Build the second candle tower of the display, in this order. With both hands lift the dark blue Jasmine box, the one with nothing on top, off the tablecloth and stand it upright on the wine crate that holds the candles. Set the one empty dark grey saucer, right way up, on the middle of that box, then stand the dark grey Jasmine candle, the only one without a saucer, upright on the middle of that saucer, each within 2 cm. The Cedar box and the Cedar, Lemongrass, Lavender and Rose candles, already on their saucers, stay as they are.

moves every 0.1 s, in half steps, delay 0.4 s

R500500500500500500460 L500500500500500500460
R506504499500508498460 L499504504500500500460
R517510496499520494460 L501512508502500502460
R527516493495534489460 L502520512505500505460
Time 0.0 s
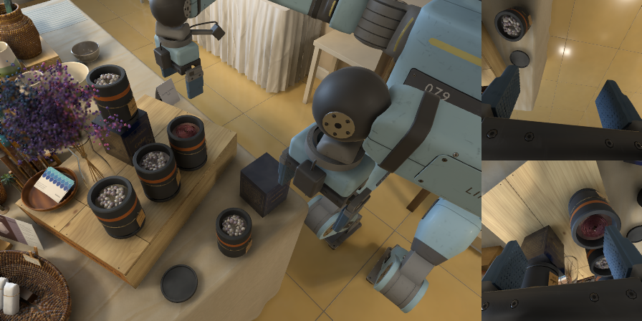C551 R468618401500600500566500425094e502589494 L529602311500600500567500425094e617568264

R536518491496546485460 L502524516507500505460
R538516489496552483460 L503530523507500507460
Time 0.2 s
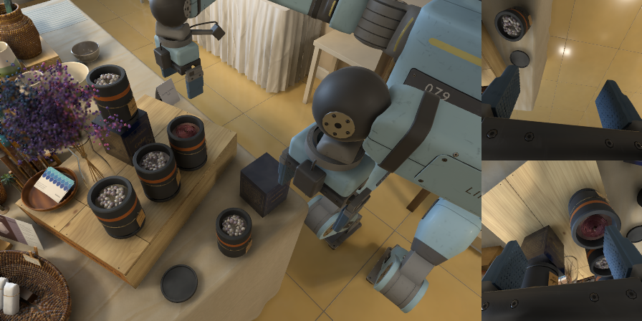C551 R469619401501600500564500424088e502589494 L529602311500600500567500425084e616569264

R536516491494554483460 L502536529509500509460
R535516493494554483471 L502540531511500510473
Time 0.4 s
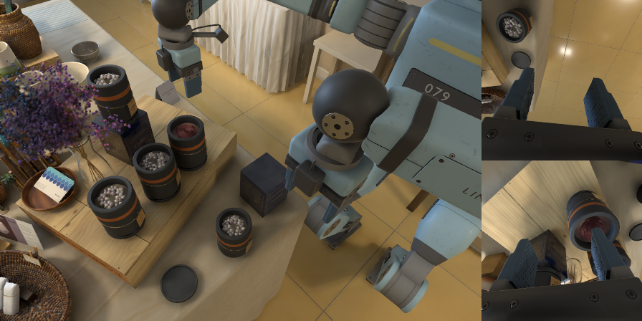C551 R471621400505600498554496416054e502590494 L530604313498600502566503425054e617570263

R534514490496554483500 L502538531513500510500
R532516490496552483500 L502540531515500512500
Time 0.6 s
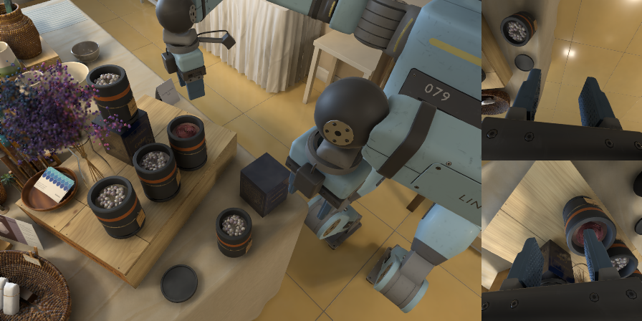C551 R476622399510599495536492407029e502590495 L530607315496600505566506425026e617573262

R528516490494552483500e512502518 L502540531515500512500e508530485
R528516490494554483500 L504540531515500512500
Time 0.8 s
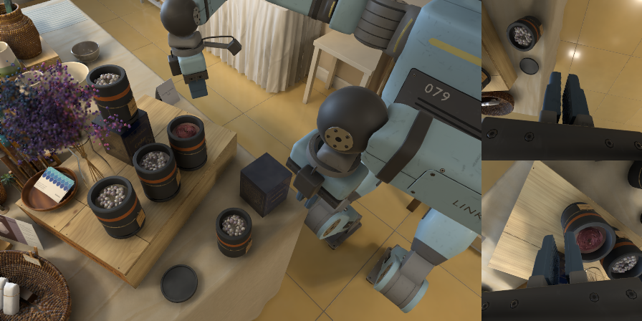C551 R480624398515598491515488402000e503592497 L530612319492599509566512426000e617576260

R525516491496554483500 L504538533514500514500
R525518491496554481500 L502540531516500514500
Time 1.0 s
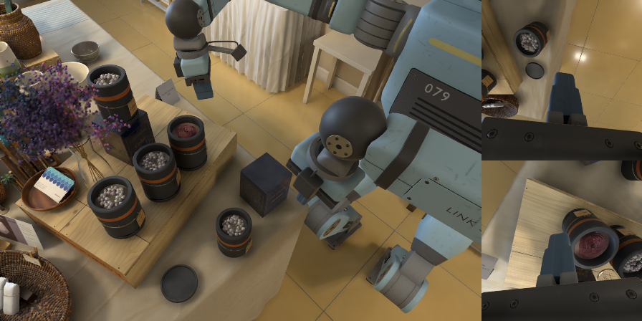C551 R483626397519597486494487401000e504593498 L530616322488598514565519427000e618580259

R523518491494554483500 L500540530516500514500
R524518489494554483500 L502540531516500514500
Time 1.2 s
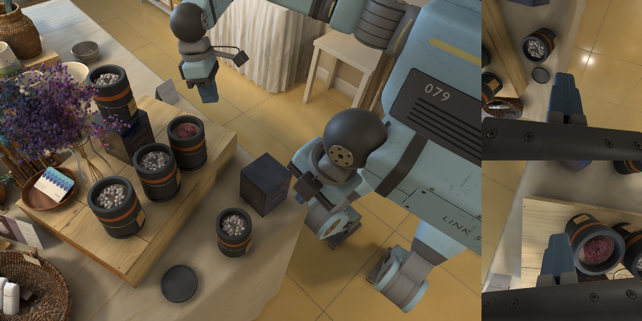C551 R486628396521596479473486405000e505593501 L531621326483597519564526428000e619584257

R522518489496554483500 L504538533516502514500
R520520488496552483500 L502538531514500514500
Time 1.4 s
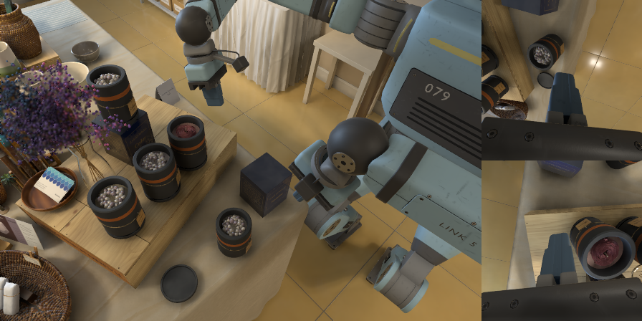C551 R489630395523594474452487413000e507594503 L531625329478594525563534430000e620589256

R519522490494552483500 L502540531514500514500e509538493
R519524492494554483500 L504540531517500512500
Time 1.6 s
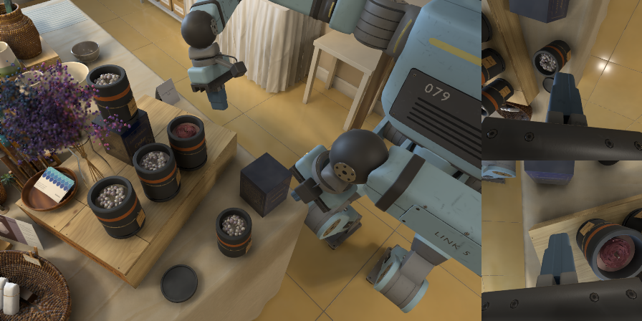C551 R492632394522592467434489425000e509595505 L531630333473591531561541432000e620594254

R519522490496554483500 L502538531517500512500
R518524488496554483500 L502538531514500514500
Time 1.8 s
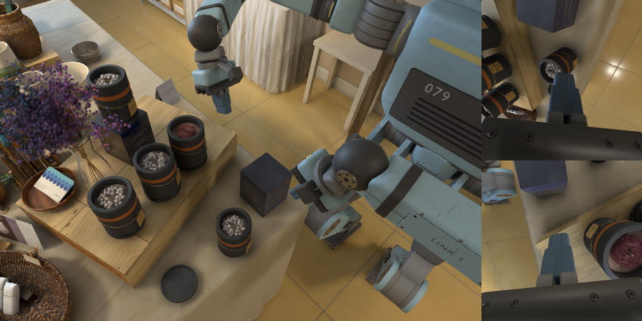C551 R494634392521590461420493440000e510596507 L531634336468587536558548435000e621599254

R518526488496554483500 L502538531514500514500
R517526490494554483500 L504538531515500512500
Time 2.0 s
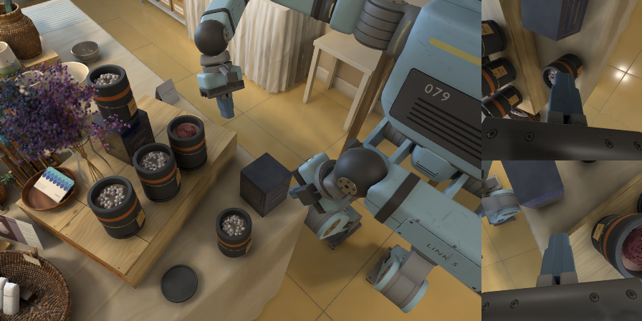C551 R496637391518588455409497458000e512597509 L532638340464583541555555438000e622603253

R515530490494554483500 L504540529513500510500
R515532490496554483500 L504538529511500509500
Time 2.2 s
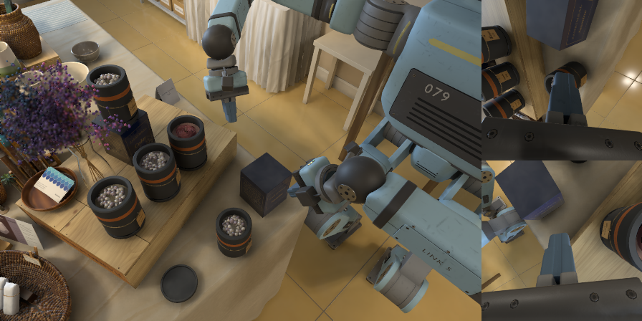C551 R498639390514586451402503478000e513598511 L532643343459579546552561441000e623609253

R518536488496554483500 L503534527509500509500e503534506
R518538488496552483500 L501530522507500507500e503528504
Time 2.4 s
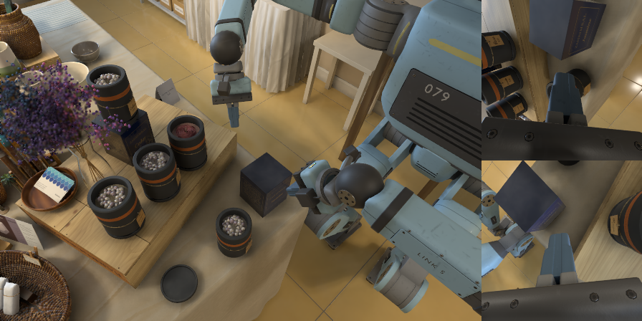C551 R500642389508584447400509499000e514599512 L532647347456574550549567445000e624614253

R518540488496550485500 L502524518507500505500e501526506
R515538490496544487500e486500486 L502520514505500505500
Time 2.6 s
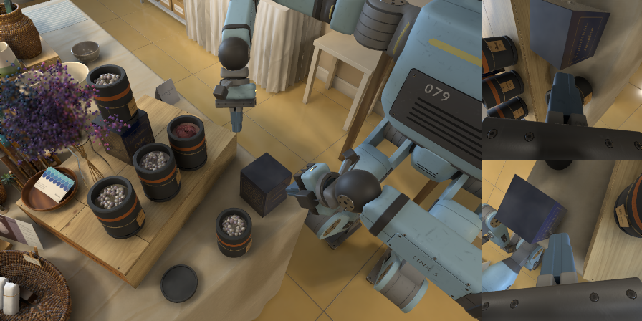C551 R502646388502583444403516520000e514599512 L533651350453570553547571448000e624620254

R511528491497532490500e486498486 L503514510
R509516495499518494500e491500491 L501508506
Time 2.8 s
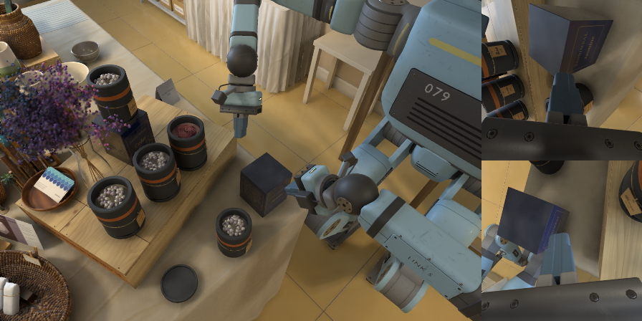C551 R504650386496582443410522538000e514600512 L533655353451567555544574450000e624623254

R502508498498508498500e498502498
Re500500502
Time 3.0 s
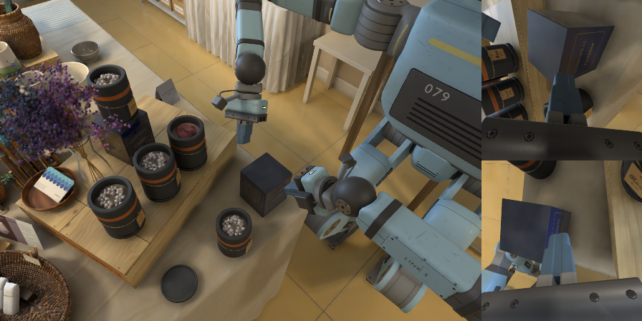C551 R506655385490581443419527553000e512600510 L533657354450565557543576451000e625625255

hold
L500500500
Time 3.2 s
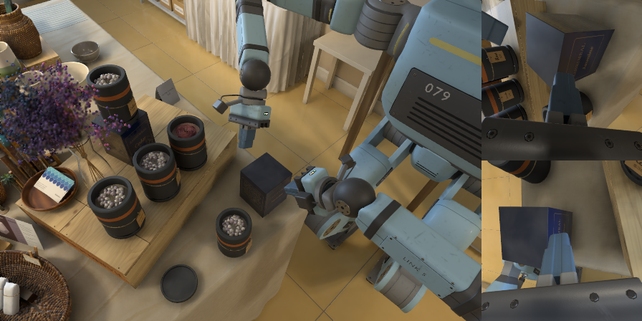C551 R507657384488581443424529558000e511600509 L533658355449565557543576452000e625626255

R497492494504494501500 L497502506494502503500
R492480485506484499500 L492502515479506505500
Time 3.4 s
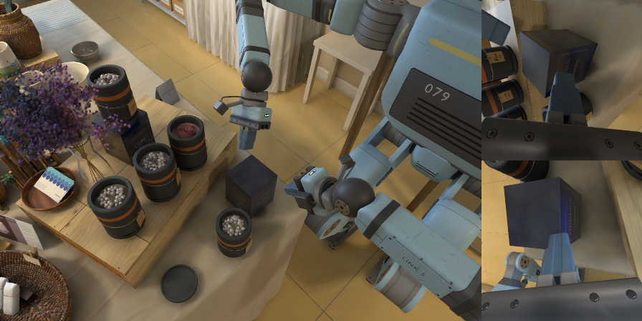C551 R507657384487581443425530559000e511600509 L533658355449565557543576452000e625626255

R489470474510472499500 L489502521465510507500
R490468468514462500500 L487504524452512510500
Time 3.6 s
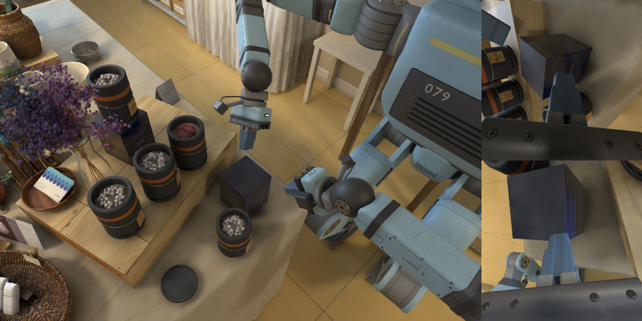C551 R507657384487581443425530559000e511600509 L533658355449565557543576451000e625626255

R490470466516458500500 L487504524446512511500
R492480467516458498500e465478443 L489502523446514513500e441432549
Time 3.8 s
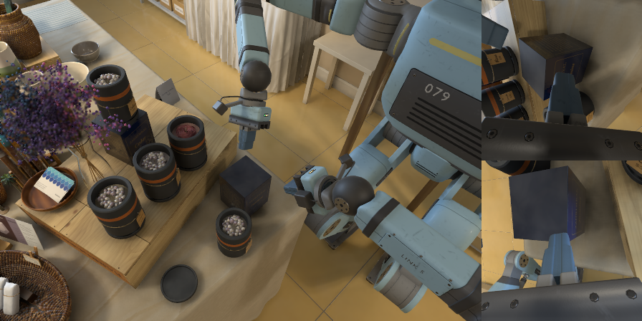C551 R506655383491583444422528555000e510599507 L532658357449568553540573445000e622624257

R494488467516458498500 L491500521446514513500e445430551
R494496467516456500500 L491498519446514511500e448432556
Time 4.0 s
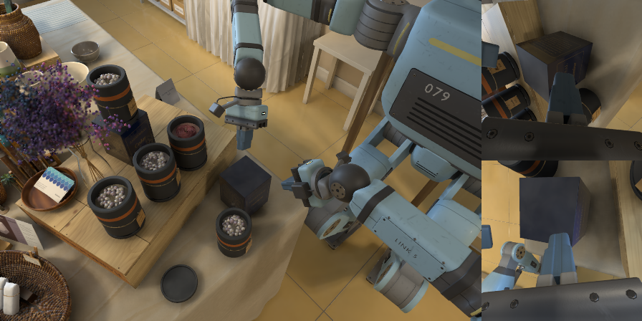C551 R505651379498585448414526545000e506598502 L531659359449574543534564431000e616618260

R494504469516456500500 L491498519444514511500e449436562
R494510471516456500500 L491498519444514513500e453438568
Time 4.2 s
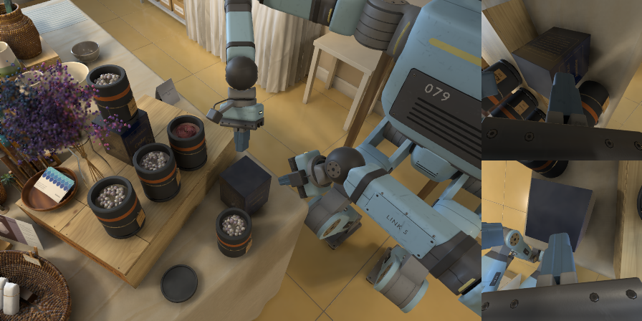C551 R504649375507589454408524532000e502596496 L530659362447579530528549417000e609611266

R493514473516454498500 L491498519446512513500e456438575
R493514475516454498500 L489496519446512511500
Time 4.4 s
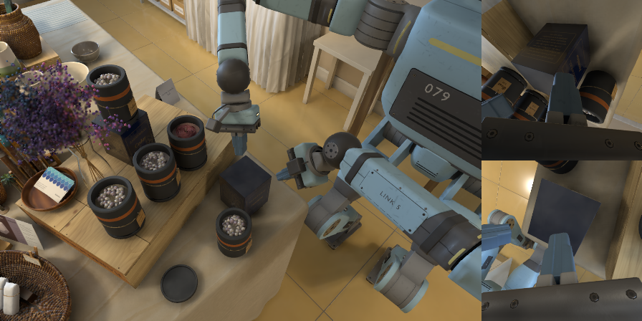C551 R503648372514591462404522517000e499594489 L529659364444582516521532407000e604603272

R491514475518454500500 L489496519446514511500
R489516476518456500500 L487496519446514513500
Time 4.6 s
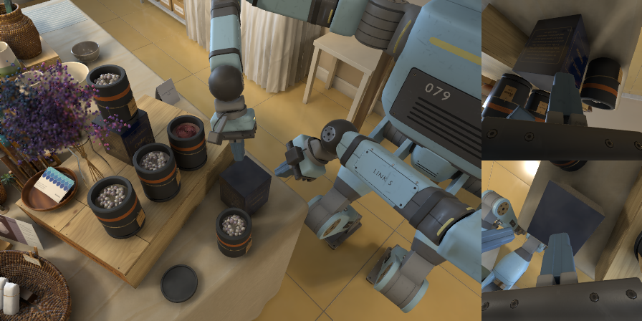C551 R502649368520593470402522502000e495593481 L528659366441581501514511402000e598596279

R487516476516456500500 L487498521446514513500e473500565
R485516478516454500500 L485498522444514511500e477540549
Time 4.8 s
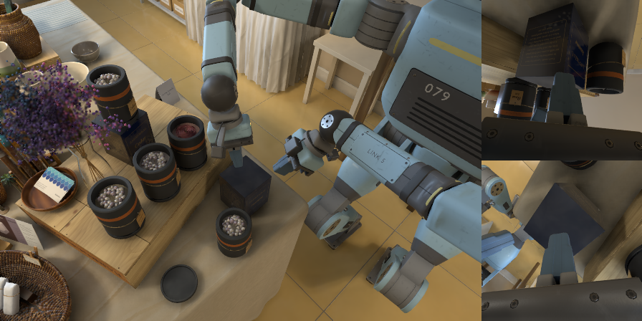C551 R502651366526595481404523486000e493593473 L526658368437577487510491401000e594590288

R483516476518456500500 L483500522446512511500e480554546
R481514473516456500500 L479500523448514513500e483578536
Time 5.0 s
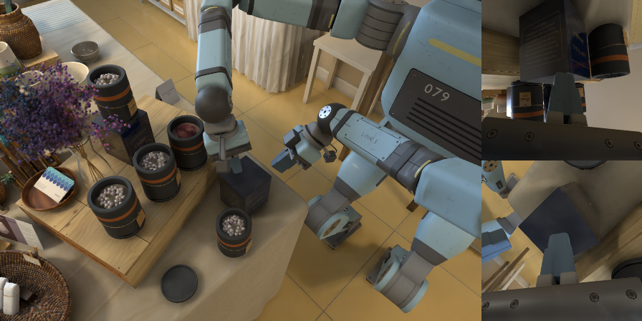C551 R500652363528596492408525471000e490592465 L525658370432569475505471404000e590585297

R481510475514462500500 L480500526454512512500e493604521
R483506480510472499500 L485500522462508509500e502614512
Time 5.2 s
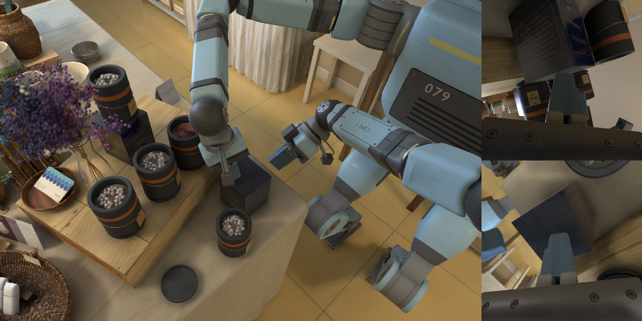C551 R499654360529596503414527457000e489592457 L523658373428560465501451413000e588589302

R488502486506484501500 L492500513477506505500e505580507
L497500506e504534503
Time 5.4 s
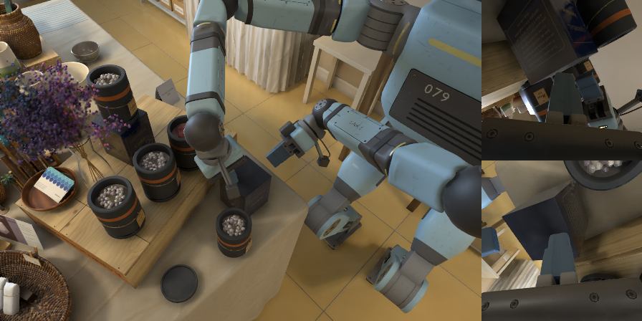C551 R497656357527595514423531444000e488592449 L521658375423548458500435424000e586597307

hold
R500500502500500500500 L500500500500500500500
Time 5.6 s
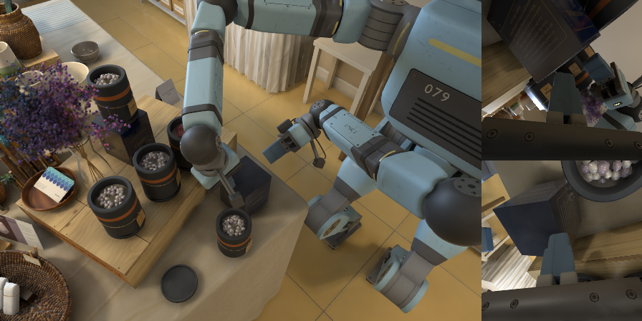C551 R495657355526594522430534437000e488592443 L519658378420539454500424435000e586610308

hold
R500514500 L498514500
